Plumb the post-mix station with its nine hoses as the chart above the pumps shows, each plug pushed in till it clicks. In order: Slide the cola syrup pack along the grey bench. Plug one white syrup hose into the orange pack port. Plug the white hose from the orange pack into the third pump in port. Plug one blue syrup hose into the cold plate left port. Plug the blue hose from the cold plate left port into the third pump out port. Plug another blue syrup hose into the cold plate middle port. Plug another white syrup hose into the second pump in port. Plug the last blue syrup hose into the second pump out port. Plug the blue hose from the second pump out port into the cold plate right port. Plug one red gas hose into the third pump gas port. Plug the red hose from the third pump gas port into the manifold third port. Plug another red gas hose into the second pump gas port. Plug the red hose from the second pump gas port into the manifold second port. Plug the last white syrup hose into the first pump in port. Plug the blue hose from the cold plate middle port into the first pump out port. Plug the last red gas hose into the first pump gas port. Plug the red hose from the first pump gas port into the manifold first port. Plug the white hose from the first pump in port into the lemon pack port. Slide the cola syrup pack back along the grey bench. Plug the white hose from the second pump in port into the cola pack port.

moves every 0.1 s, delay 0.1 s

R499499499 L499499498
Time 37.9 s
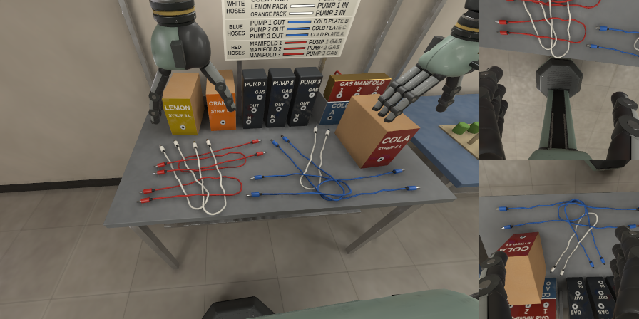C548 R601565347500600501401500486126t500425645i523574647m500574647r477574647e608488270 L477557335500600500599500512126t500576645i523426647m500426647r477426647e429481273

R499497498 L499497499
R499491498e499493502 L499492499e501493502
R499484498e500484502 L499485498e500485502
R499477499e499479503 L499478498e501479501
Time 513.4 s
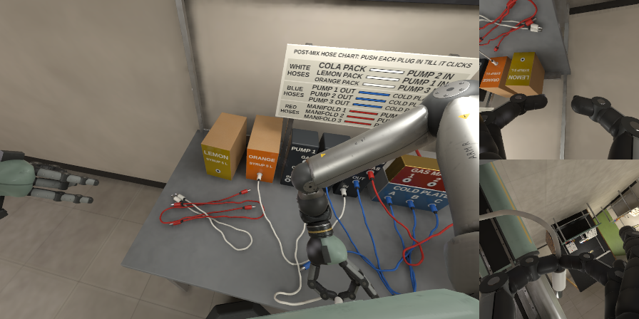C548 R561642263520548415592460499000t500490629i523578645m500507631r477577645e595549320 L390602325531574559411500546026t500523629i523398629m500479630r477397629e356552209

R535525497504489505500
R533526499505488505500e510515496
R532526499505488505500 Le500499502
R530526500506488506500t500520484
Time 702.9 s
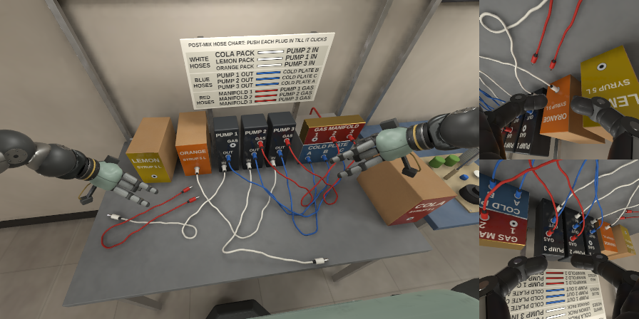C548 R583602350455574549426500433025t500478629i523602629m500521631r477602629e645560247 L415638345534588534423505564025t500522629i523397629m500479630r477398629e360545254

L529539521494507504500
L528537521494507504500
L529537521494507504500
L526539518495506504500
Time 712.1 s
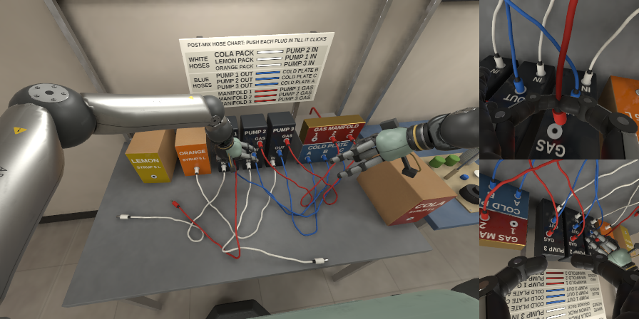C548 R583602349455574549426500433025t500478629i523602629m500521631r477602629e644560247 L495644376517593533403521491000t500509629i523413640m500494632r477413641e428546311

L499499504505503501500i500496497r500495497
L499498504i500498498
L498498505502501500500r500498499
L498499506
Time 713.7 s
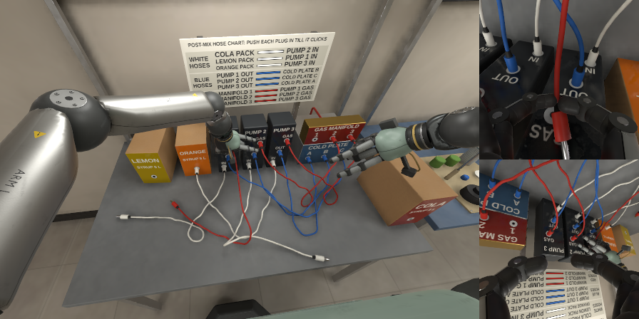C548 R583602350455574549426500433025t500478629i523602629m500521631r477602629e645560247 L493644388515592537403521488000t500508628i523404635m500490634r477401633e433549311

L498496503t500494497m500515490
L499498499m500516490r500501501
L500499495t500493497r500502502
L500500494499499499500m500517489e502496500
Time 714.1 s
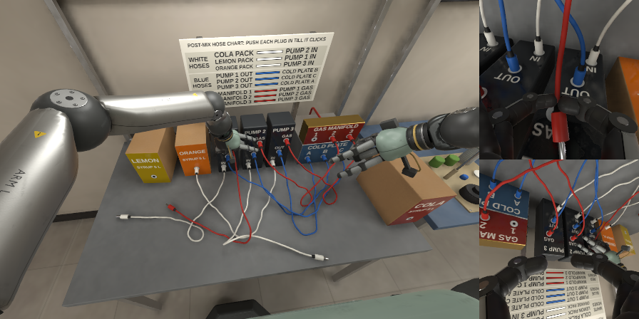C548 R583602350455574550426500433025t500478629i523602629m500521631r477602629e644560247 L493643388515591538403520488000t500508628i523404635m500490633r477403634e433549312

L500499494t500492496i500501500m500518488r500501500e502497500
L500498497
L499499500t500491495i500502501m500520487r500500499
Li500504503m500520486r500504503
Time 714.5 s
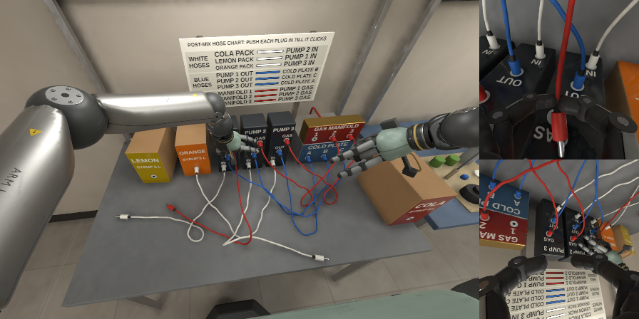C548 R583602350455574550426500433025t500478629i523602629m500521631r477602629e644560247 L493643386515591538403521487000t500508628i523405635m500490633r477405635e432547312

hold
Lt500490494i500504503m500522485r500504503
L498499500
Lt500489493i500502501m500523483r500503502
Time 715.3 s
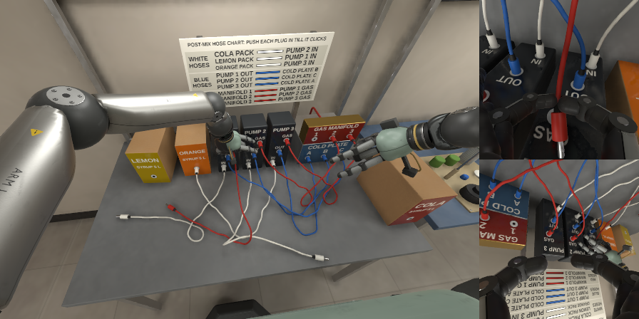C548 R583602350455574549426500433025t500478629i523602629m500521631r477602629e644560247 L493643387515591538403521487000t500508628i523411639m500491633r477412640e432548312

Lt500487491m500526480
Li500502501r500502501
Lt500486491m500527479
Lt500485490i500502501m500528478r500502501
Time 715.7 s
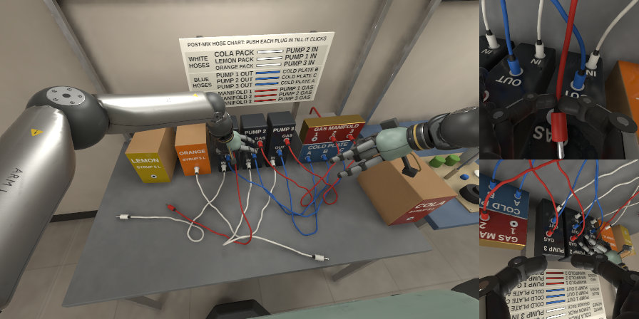C548 R583602350455574549426500433025t500478629i523602629m500521631r477602629e644560247 L493643386515591538403521487000t500508628i523413640m500491633r477413640e432548312

Lm500528477
Lt500485489i500502501m500529476r500502501
Lt500484489i500502501
Lt500484488m500530475r500502501
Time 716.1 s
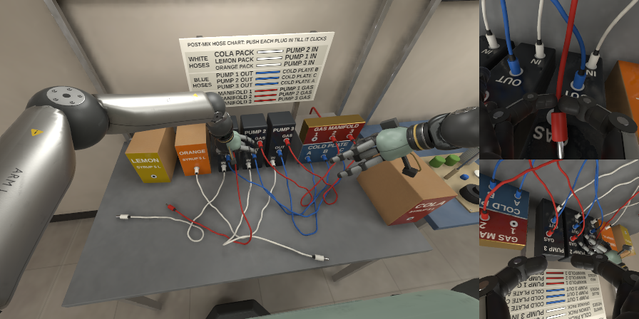C548 R583602350455574549426500433025t500478629i523602629m500521631r477602629e644560247 L493643386515591538403521487000t500508629i523415641m500491633r477415641e432548312

Li500502501m500530474
Lt500483487i500502501m500531473r500502501
hold
Lt500482486i500502501m500532472r500502501
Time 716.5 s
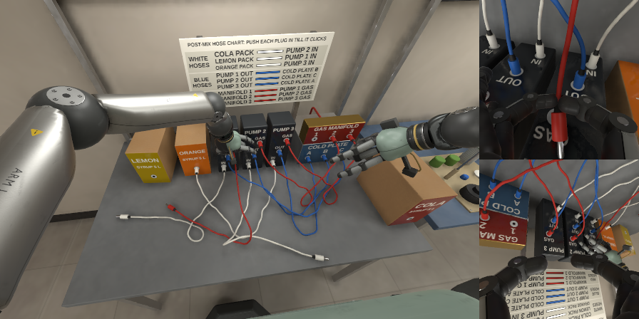C548 R583602350455574549426500433025t500478629i523602629m500521631r477602629e644560247 L493643386515591538403521487000t500508629i523417642m500491633r477417642e432548312

Li500502501r500502501
Lt500481486m500533471
Lt500481485i500502501m500533470r500502501
Li500502501m500533469r500502501
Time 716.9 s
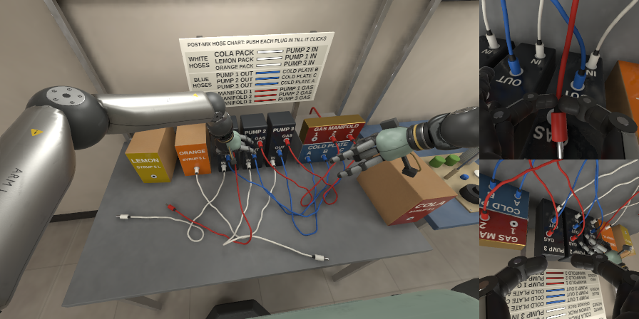C548 R583602350455574549426500433025t500478629i523602629m500521631r477602629e644560247 L493643386515591538403521487000t500508629i523419643m500491633r477418643e432548312

Lt500480484m500534468r500502501
Li500502501r500502501
Li500502501m500534467r500502501
hold
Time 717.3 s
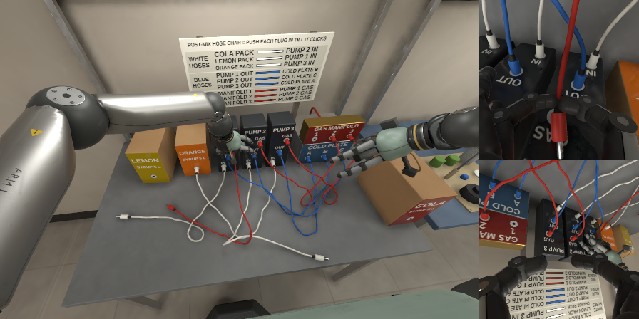C548 R583602350455574549426500433025t500478629i523602629m500521631r477602629e644560247 L493643386515591538403521487000t500508629i523420644m500491633r477420644e432548312

hold
L498499500i500501501r500501501
hold
hold
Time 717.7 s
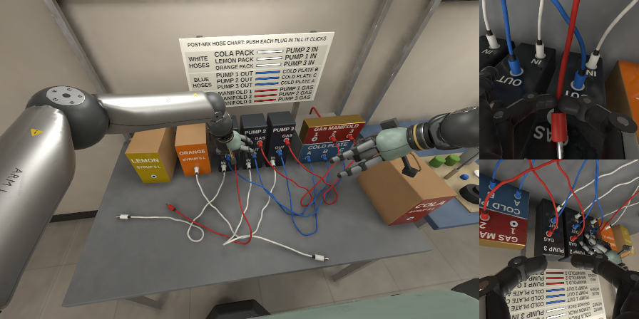C548 R583602350455574549426500433025t500478629i523602629m500521631r477602629e644560247 L493643387515591538403521487000t500508629i523422645m500491633r477421645e432548312

hold
hold
hold
hold
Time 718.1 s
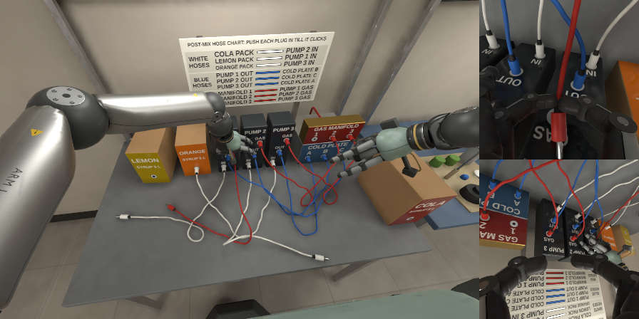C548 R583602350455574549426500433025t500478629i523602629m500521631r477602629e644560247 L493643387515591538403521487000t500508629i523422645m500491633r477422645e432548312

hold
hold
hold
hold
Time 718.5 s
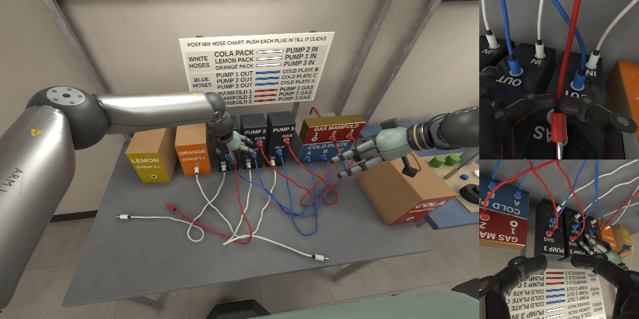C548 R583602350455574549426500433025t500478629i523602629m500521631r477602629e644560247 L493643387515591538403521487000t500508629i523422645m500491633r477422645e432548312

hold
hold
hold
hold
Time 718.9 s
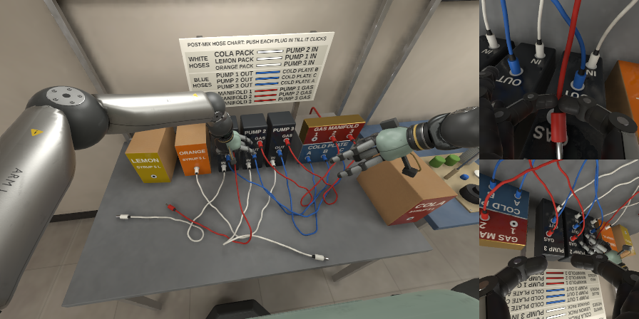C548 R583602350455574549426500433025t500478629i523602629m500521631r477602629e644560247 L493643387515591538403521487000t500508629i523422645m500491633r477422645e432548312

hold
hold
hold
hold
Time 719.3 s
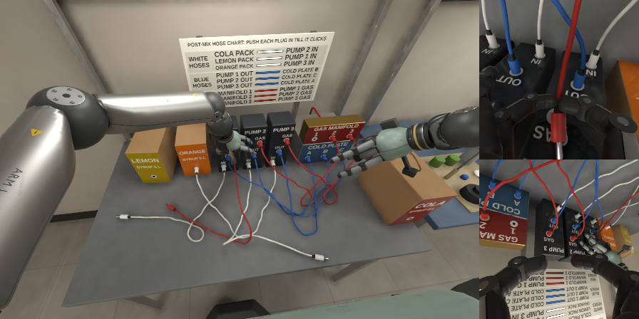C548 R583602350455574549426500433025t500478629i523602629m500521631r477602629e644560247 L493643387515591538403521487000t500508629i523422645m500491633r477422645e432548312

Lt500479483
hold
hold
hold
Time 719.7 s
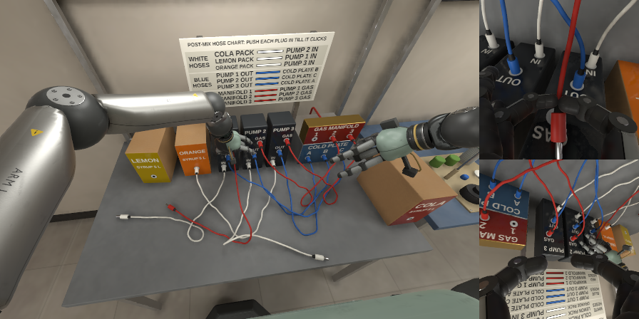C548 R583602350455574549426500433025t500478629i523602629m500521631r477602629e644560247 L493643387515591538403521487000t500508629i523422645m500491633r477422645e432548312

hold
hold
hold
hold
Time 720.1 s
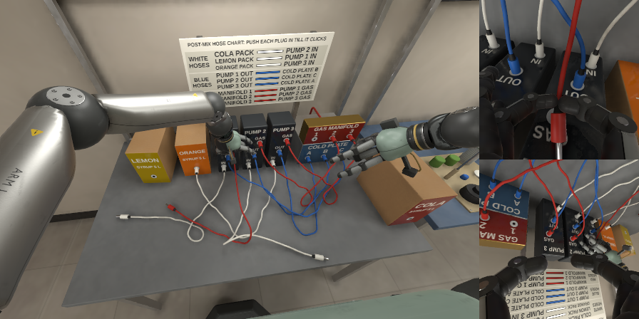C548 R583602350455574549426500433025t500478629i523602629m500521631r477602629e644560247 L493643387515591538403521487000t500508629i523422645m500491633r477422645e432548312

hold
Lm500534468
hold
hold
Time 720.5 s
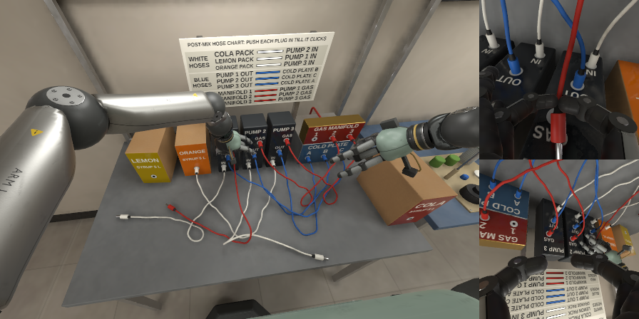C548 R583602350455574549426500433025t500478629i523602629m500521631r477602629e644560247 L493643387515591538403521487000t500508629i523422645m500491633r477422645e432548312

hold
hold
hold
hold
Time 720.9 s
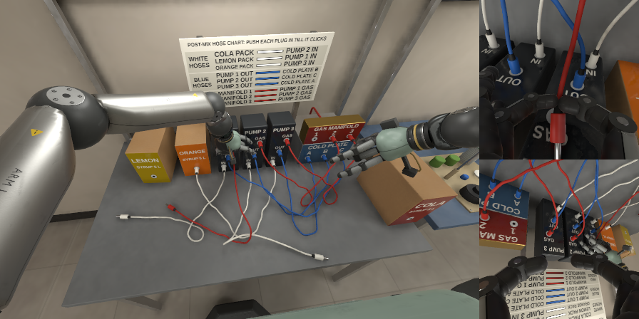C548 R583602350455574549426500433025t500478629i523602629m500521631r477602629e644560247 L493643387515591538403521487000t500508629i523422645m500492633r477422645e432548312

hold
hold
hold
hold
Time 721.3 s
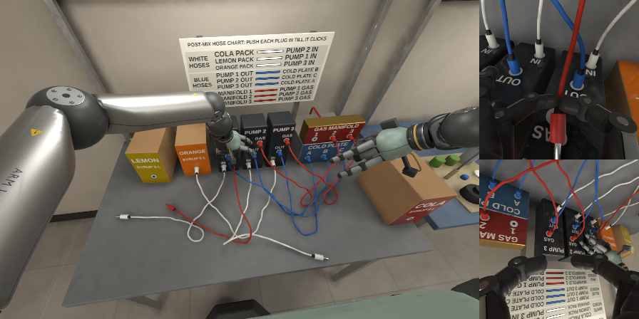C548 R583602350455574549426500433025t500478629i523602629m500521631r477602629e644560247 L493643387515591538403521487000t500508629i523422645m500492633r477422645e432548312

hold
hold
hold
hold
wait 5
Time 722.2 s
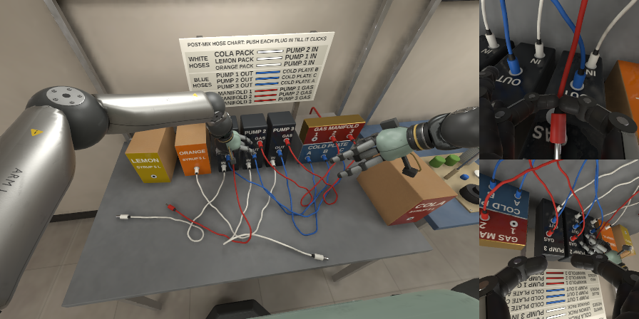C548 R583602350455574549426500433025t500478629i523602629m500521631r477602629e644560247 L493643387515591538403521487000t500508630i523422645m500493632r477422645e432548312

hold
Li500501500m500532471r500501500
Lt500480483m500531471
Lt500479482m500532469
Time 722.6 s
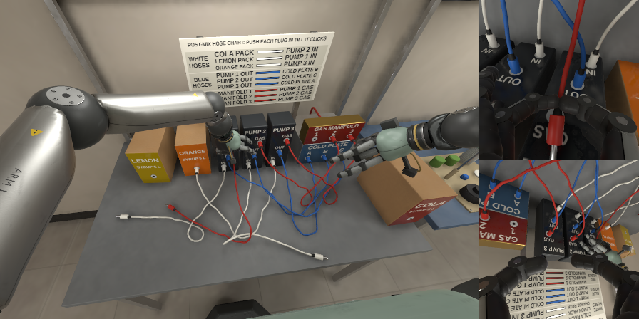C548 R583602350455574549426500433025t500478629i523602629m500521631r477602629e644560247 L493643387515591538403521487000t500508630i523422645m500493632r477422645e432548312

hold
Lm500532470
Lt500480483m500531471
Lm500532470
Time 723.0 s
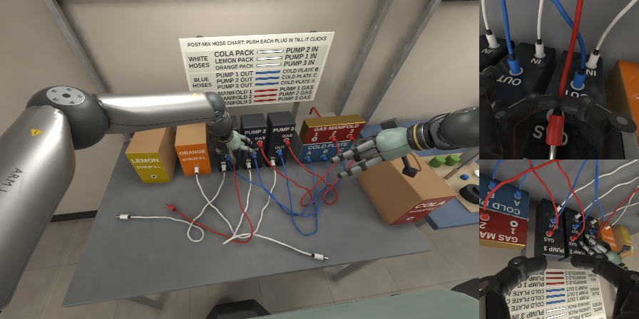C548 R583602350455574549426500433025t500478629i523602629m500521631r477602629e644560247 L493643387515591538403521487000t500508630i523423645m500493632r477423645e432548312

Lt500482486i500501501m500528476r500501501
Lt500483486m500527477
Lt500483487m500527478r500501500
Lm500527477
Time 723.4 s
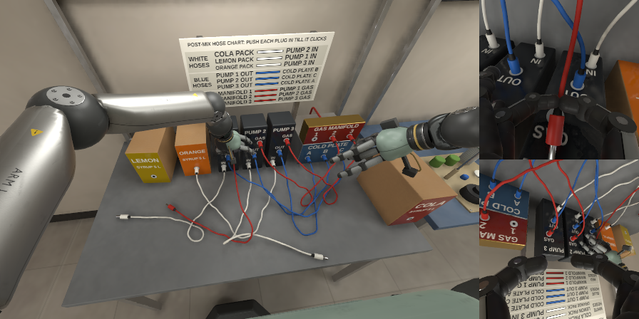C548 R583602350455574549426500433025t500478629i523602629m500521631r477602629e644560247 L493643387515591538403521487000t500508630i523423646m500493632r477423646e432548312

Li500500499m500527478
Lt500485489i500501500m500524482r500501500
Lt500489492i500501500m500519487
Lt500487490i500499500m500521484r500500501
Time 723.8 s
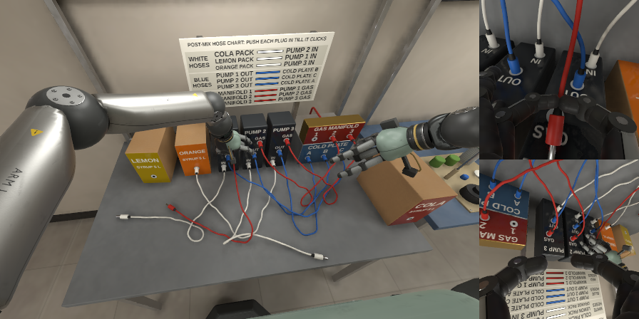C548 R583602350455574549426500433025t500478629i523602629m500521631r477602629e644560247 L493643387515591538403521487000t500508630i523425646m500493632r477424645e432548312

Lt500485488m500525480r500499500
Lt500482486i500498499m500527477
Lt500484488m500525480
Lt500486490i500501500m500522484
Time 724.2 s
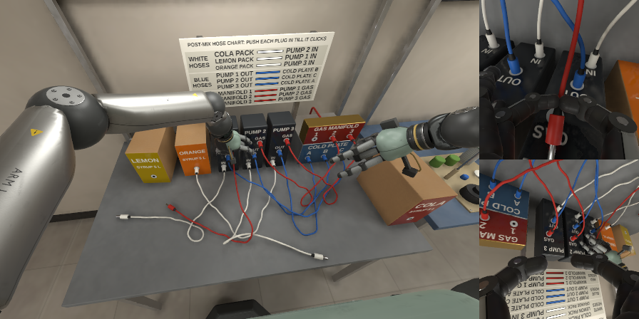C548 R583602350455574549426500433025t500478629i523602629m500521631r477602629e644560247 L493643387515591538403521487000t500509630i523423645m500493632r477424646e432548312

Lt500485488i500500501m500524480
Lt500483487i500499500m500526479
Lr500499500
hold
Lm500526478
Lt500486490i500502501m500522484r500502501
Lt500489492m500519487r500502500
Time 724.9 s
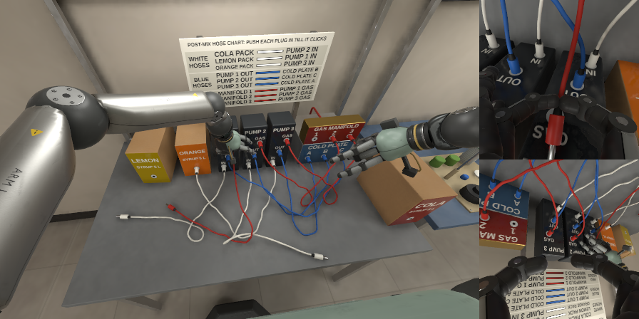C548 R583602350455574549426500433025t500478629i523602629m500521631r477602629e644560247 L493643387515591538403521487000t500509630i523422645m500493632r477423646e432548312

Li500501500r500501500
L499498496t500488491m500519486
L497495486500498500500t500486490i500499499m500522483r500498499
L494493476500497500500t500487491m500520485r500499500
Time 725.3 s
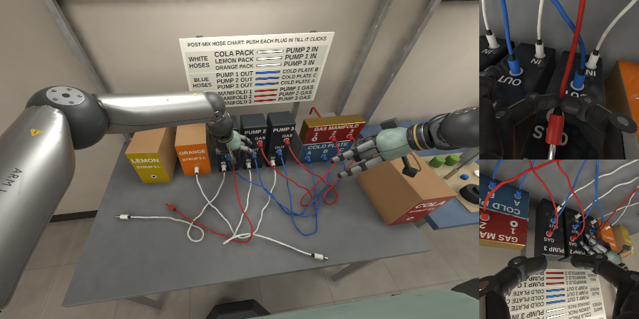C548 R583602350455574549426500433025t500478629i523602629m500521631r477602629e644560247 L493643386515591538403521487000t500509630i523424646m500493632r477424646e432547312

L490491469499496500500t500488492m500519487
L485489466499494500500
L480489468499492500500t500488491m500519486
L477490472499490500500t500486489i500499500m500522483e480490494
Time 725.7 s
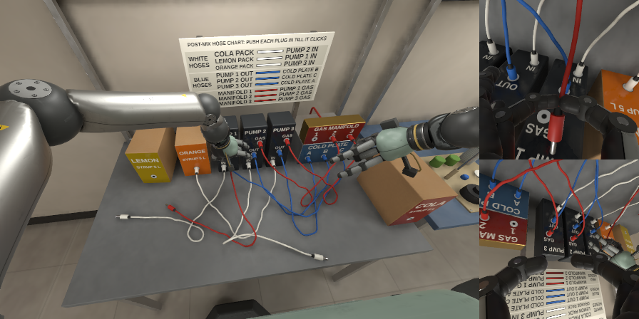C548 R583602349455574549426500433025t500478629i523602629m500521631r477602629e644560246 L489639374512592538404521481000t500509630i523423645m500494632r477423646e423544310

L473491476500489500500t500484488m500525480r500499499e480489493
L469492477500489500500t500485489i500501500m500523482r500501500
L469493479499489500500t500488491i500502501m500519486
L469493479499489500500i500501500
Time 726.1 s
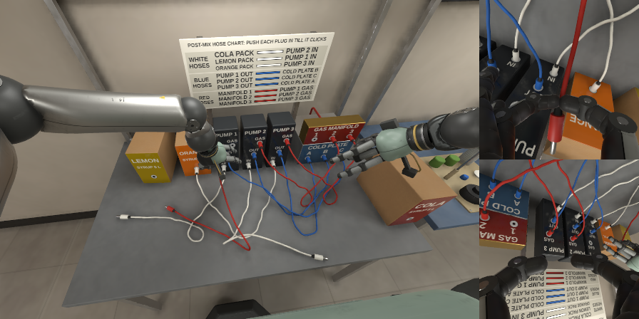C548 R583602350455574549426500433025t500478629i523602629m500521631r477602629e644560247 L478636364507592539408521466000t500509630i523423645m500494632r477423645e412540306

L469496478499489500500t500486490m500521484r500499500
L469498478500488500500t500488492m500518487
L469500478499488500500i500499500e482496490
L469502477499489499500
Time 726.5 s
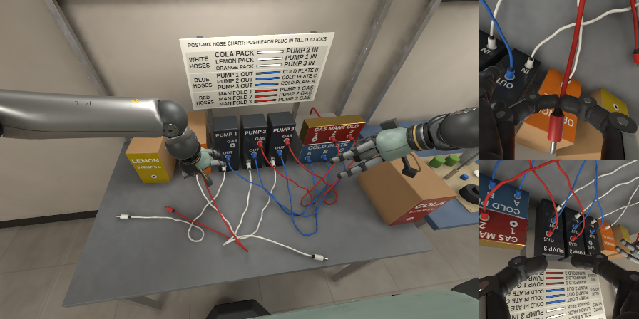C548 R583602350455574549426500433025t500478629i523602629m500521631r477602629e645560247 L465634355500592539416521451000t500509630i523424645m500494632r477423645e402539302

L469503477499489499500
L470505476499489499500
L470506476499489499500
L471506476498489499500
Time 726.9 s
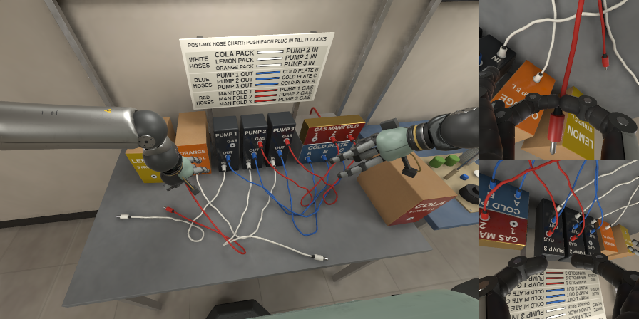C548 R583602350455574549426500433025t500478629i523602629m500521631r477602629e645560247 L452636345495592538426522437000t500509630i523423645m500494632r477422645e392539296

L471506477498489499500
L470507476499489500500e483502486
L472508476499489499500e483503485
L473508475499488499500e484504485
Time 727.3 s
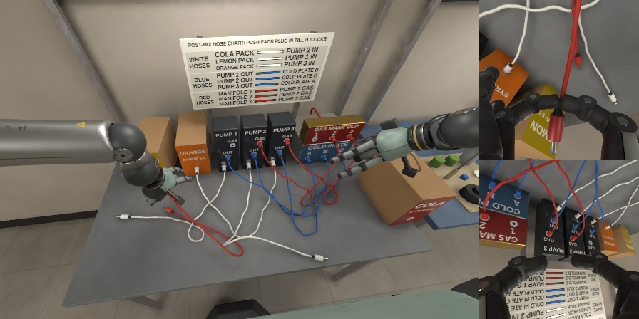C548 R583602350455574549426500433025t500478629i523602629m500521631r477602629e645560247 L439639335490593535437521425000t500509630i523423645m500494632r477422645e384541289

L475511474499489499500
L477514473499489498500
L481518472498489498500
L485520472498489498500
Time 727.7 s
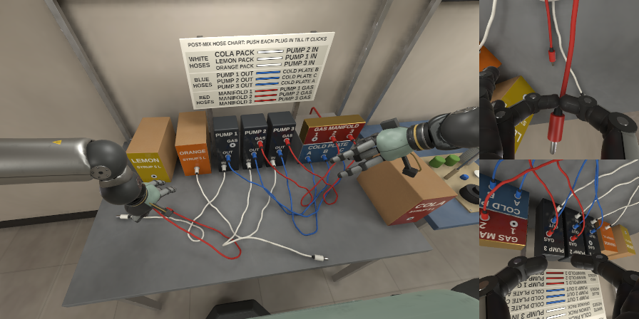C548 R583602350455574549426500433025t500478629i523602629m500521631r477602629e645560247 L429644324487594531452522415000t500509630i523423645m500494632r477422645e376543282

L488522471499490498500
L490523471499490497500
L490523472499490497500e490513490
L491524473499490497500
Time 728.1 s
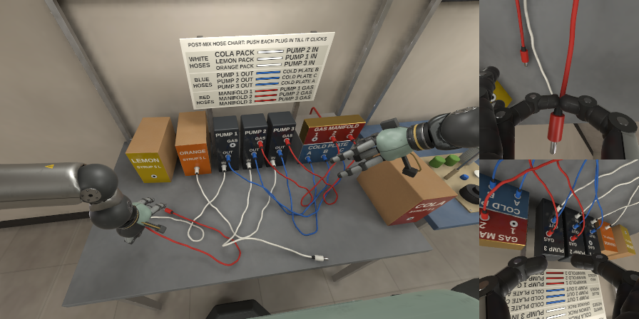C548 R583602350455574549426500433025t500478629i523602629m500521631r477602629e645560247 L423653312486595527467521408000t500509630i523423645m500494632r477422645e371550276

L493525473499491497500e492519486
L494527475500491498500e490528484
L496529477500491498500e492526487
L497531479499492497500e497521489
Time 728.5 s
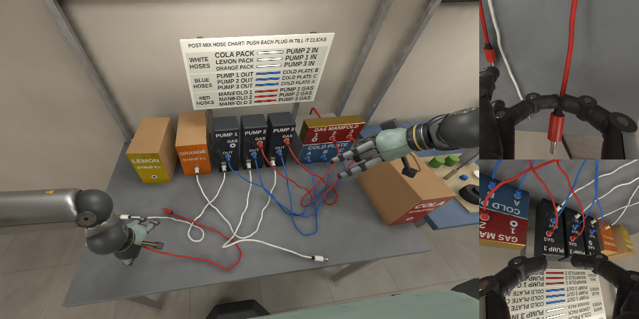C548 R583603350455574549426500433025t500478629i523602629m500521631r477602629e645560247 L420665301486596524481521404000t500509630i523423645m500494632r477422645e367559271

L500532482500493497500
L501531485500494498500t500487490m500521485e497522491
L502526488500495498500t500485488m500524481e498521490
L502519492500497498500t500486490i500501500m500521484r500501500
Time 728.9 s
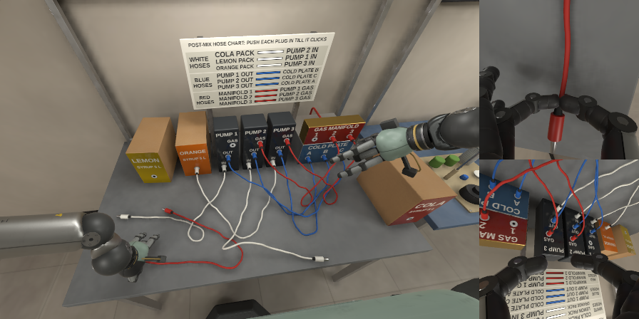C548 R583602350455574549426500433025t500478629i523602629m500521631r477602629e645560247 L420679293486597522492521402000t500509630i523423645m500494632r477422645e366568267

L501509496t500488492m500518487
L500503498m500519487
Lt500486490i500499500m500522484r500499500
Lt500484488m500525481
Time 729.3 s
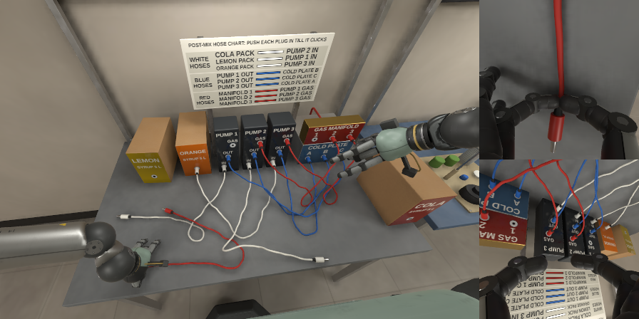C548 R583602350455574549426500433025t500478629i523602629m500521631r477602629e645560247 L420684292487597521496521402000t500509630i523424646m500494632r477424646e366572265

Lt500481485m500528476
Lt500480483m500530473
Lt500481484i500499499m500529474r500499499
Lt500489490i500491495m500519484r500491495
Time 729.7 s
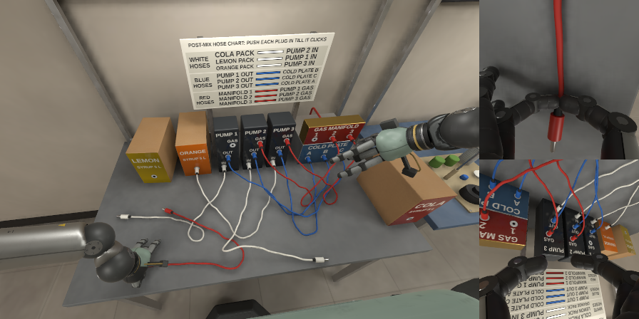C548 R583602350455574549426500433025t500478629i523602629m500521631r477602629e645560247 L420684292487597521496521402000t500508630i523423646m500494631r477422646e366572265

Lt500502497i500483490m500501496r500486492
Lt500509499i500482489m500490499r500482489
Lt500510500i500487491m500489500r500484489
L500499499t500509500i500490492m500490500r500488491
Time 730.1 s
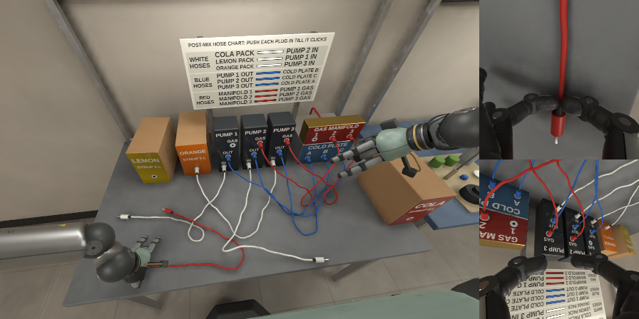C548 R583602350455574549426500433025t500478629i523602629m500521631r477602629e645560247 L420684291487597521496521402003t500511628i523409638m500491630r477410639e366572265

Lt500504501i500493495m500495501r500492494
Lt500501500m500499500
Li500497498
L499500499500499502500m500501500
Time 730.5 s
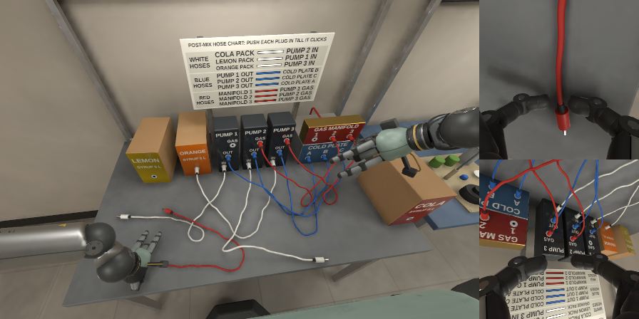C548 R583602350455574549426500433025t500478629i523602629m500521631r477602629e645560247 L420684291487597521495521402019t500519629i523398630m500482631r477397629e366572265

L499500499499498504500
L499500500498498504500
L499500500498499504500
L499500499499499504500
